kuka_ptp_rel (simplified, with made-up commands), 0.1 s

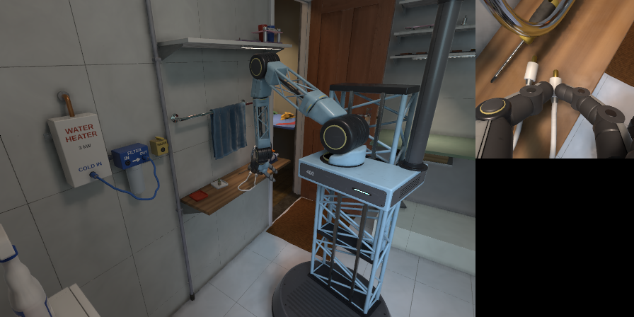R joints 89 55 -4 125 25 -42 116, -55 -642 798, -34 -60 -72, -68 69 -26, 1, tips 0 -14 174, 30 123 158, 0 10 176, -30 121 161. Torso joints 566. Base. Camera 914 478 1467, -55 -75 -36, -80 60 -4

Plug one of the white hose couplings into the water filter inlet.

PTP_REL {A1 0.05, A2 0.41, A3 0.06, A4 -0.16, A5 -0.07, A6 -0.26, A7 0.11}
GRIP(7.3)
SET_ring({ring_x 0.0, ring_y -1.6, ring_z 1.2})
